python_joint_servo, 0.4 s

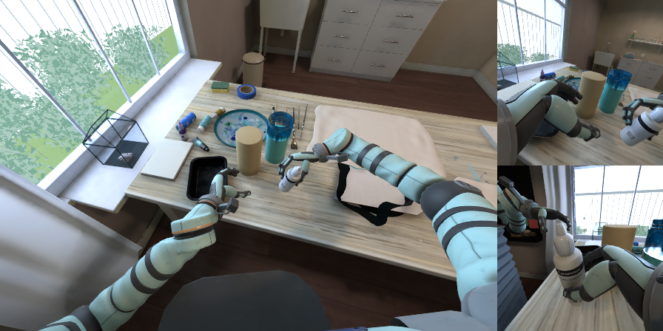R joints 46 49 -51 67 -70 88 107, 443 -172 112, -59 48 -65, 48 86 19, 36, tips 13 12 105, 18 60 105, 4 60 105. L joints 14 18 -46 129 4 -76 122, 401 -16 177, 36 -75 -56, -92 -40 -6, 60, tips 13 -3 105, 17 -76 105, 3 -76 105. Torso joints 276. Camera 118 -8 632, 60 -6 -80, -9 -100 1
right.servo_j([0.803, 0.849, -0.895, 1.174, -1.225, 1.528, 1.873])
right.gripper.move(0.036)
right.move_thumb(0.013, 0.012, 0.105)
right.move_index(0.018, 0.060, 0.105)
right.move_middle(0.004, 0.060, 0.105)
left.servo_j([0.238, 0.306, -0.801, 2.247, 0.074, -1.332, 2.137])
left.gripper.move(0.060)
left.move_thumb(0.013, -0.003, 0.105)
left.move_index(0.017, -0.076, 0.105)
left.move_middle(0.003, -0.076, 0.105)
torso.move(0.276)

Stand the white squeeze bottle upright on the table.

right.servo_j([0.735, 0.844, -0.885, 1.184, -1.194, 1.377, 2.143])
right.gripper.move(0.021)
right.move_thumb(0.015, 0.029, 0.102)
right.move_index(0.018, 0.050, 0.103)
right.move_middle(0.003, 0.054, 0.103)
left.move_middle(0.003, -0.075, 0.106)
